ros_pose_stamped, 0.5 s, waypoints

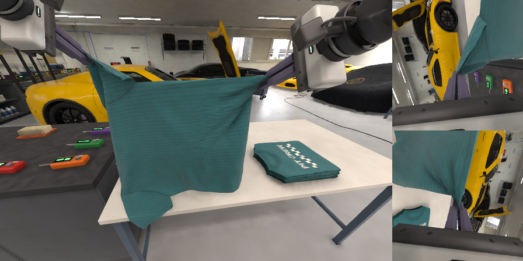R 571 -131 479, 82 27 -50, 48 15 86, 4. L 559 388 539, 84 20 -50, -49 -12 -87, 3. Base. Head 7 29. Camera 160 11 539, 87 11 -48, 12 -99 0
right_pose: {position: {x: 0.5715, y: -0.1305, z: 0.4786}, orientation: {x: 0.510, y: 0.701, z: 0.405, w: 0.291}}
right_gripper: {position: 0.0040}
left_pose: {position: {x: 0.5589, y: 0.3884, z: 0.5392}, orientation: {x: -0.680, y: 0.537, z: -0.311, w: 0.391}}
left_gripper: {position: 0.0028}
base: {forward: 0.0000, left: 0.0000, turn_left: 0.000}
head: {pan: 0.121, tilt: 0.499}

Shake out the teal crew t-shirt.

right_pose: {position: {x: 0.5705, y: -0.1303, z: 0.4801}, orientation: {x: 0.508, y: 0.702, z: 0.403, w: 0.293}}
right_gripper: {position: 0.0013}
left_pose: {position: {x: 0.5573, y: 0.3876, z: 0.5412}, orientation: {x: -0.678, y: 0.538, z: -0.310, w: 0.394}}
left_gripper: {position: 0.0000}
head: {pan: 0.123, tilt: 0.499}
